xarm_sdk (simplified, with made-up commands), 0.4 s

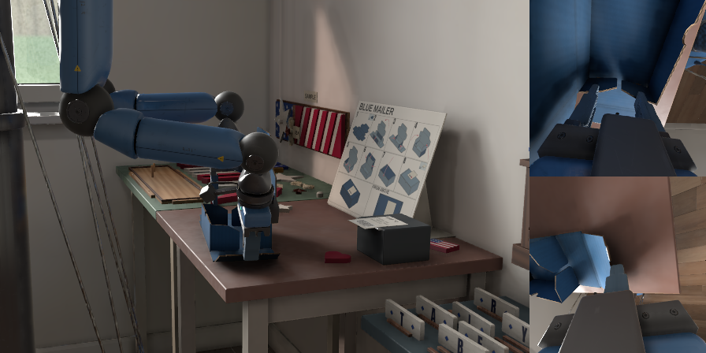R 347 -251 37, 6 35 -93, -14 -92 -36, 0. L 401 90 72, 1 0 -100, -99 16 -1, 62. Base. Camera -48 -1502 427, 31 93 -18, 95 -32 0
right.set_servo_cartesian([346.9, -250.6, 37.5, -159.2, -0.1, -8.6])
right.set_gripper_position(0)
left.set_servo_cartesian([400.9, 90.0, 72.0, -179.3, 0.2, -99.3])
left.set_gripper_position(557)
base.move(0.0, 0.0, 0.0)

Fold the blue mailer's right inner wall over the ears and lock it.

right.set_servo_cartesian([350.5, -235.6, 38.8, -153.1, 0.2, -8.5])
left.set_servo_cartesian([398.7, 90.5, 59.8, -180.2, 0.0, -99.4])
left.set_gripper_position(568)
